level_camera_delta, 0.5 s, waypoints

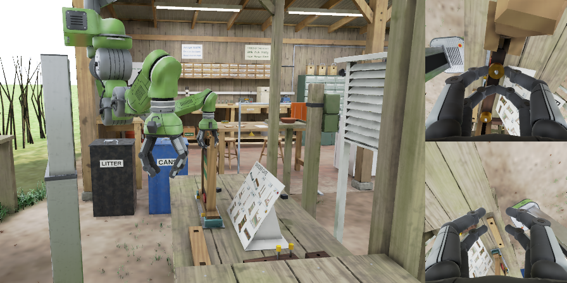R -120 227 837, 1 100 1, -99 1 16, 34, tips 19 -25 147, 18 25 147, -18 24 146, -18 -25 147. L -21 338 1716, 0 100 0, 96 1 30, 21, tips 18 18 146, 18 -19 146, -18 -5 140, -18 5 141. Base. Camera 1364, 0 18 98, 100 -1 0

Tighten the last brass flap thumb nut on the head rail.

R500500500500500500501i500500500m500500500r500501500 L485499502500600500487t500494499i500509498m500494503r500505503 B500500500
